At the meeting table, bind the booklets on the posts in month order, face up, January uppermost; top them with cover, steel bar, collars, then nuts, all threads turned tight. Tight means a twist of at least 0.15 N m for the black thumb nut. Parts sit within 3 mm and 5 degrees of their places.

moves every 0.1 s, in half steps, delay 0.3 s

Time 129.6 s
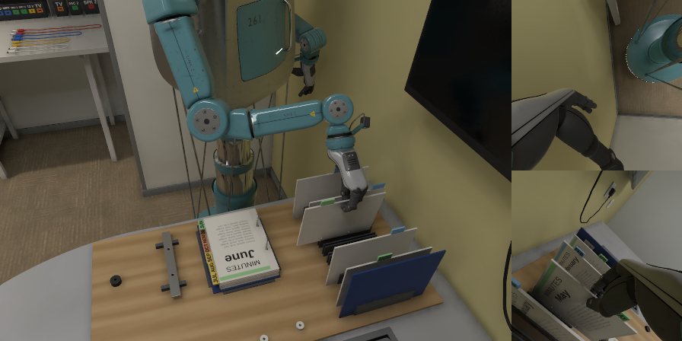C541 R559663412499600502528503404000t515539624i521553625m504554625e479622436 L540676581447559561435426515096t515512623i521394624m504394625e513611614

hold
R492478493506498498500e489494483
R482456483514498492500
R463436468523500484500
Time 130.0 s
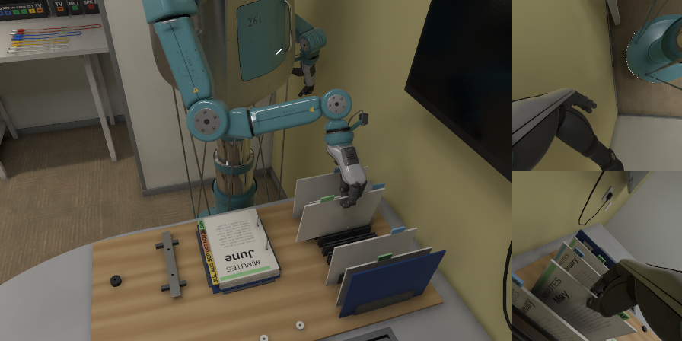C541 R558661413500600500528500404000t515539624i521552625m504554625e478622436 L540676581447559561435426515096t515512623i521394624m504394625e513611614

R444430457530500480500
R430430448532504476500
R424440445533508474500
R423454443536512475500
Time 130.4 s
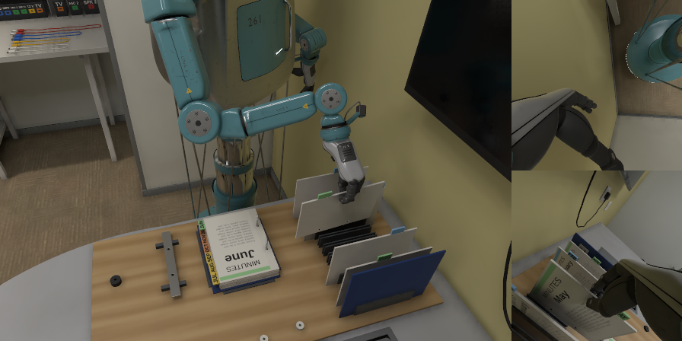C541 R555654410505599509529507405000t515539624i521552625m504554625e473621432 L541676581447559561435426515096t515512623i521394624m504394625e513611614

R423466446537518476500
R419484451540524479500t501515495e430498498
R419500457543526480500
R417520465545528483500
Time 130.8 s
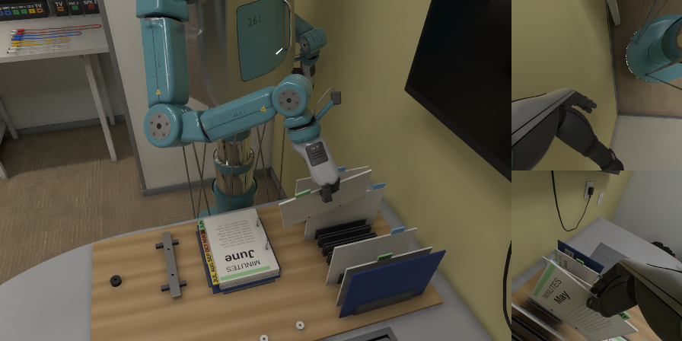C541 R540641400524592532527525407000t515539624i521552625m504554625e457620426 L540676581447559561435426515096t515512623i521394624m504394625e513611614

R420536476546530485500
R423550489547530486500
R425558497549530485500
R426564506549530485500
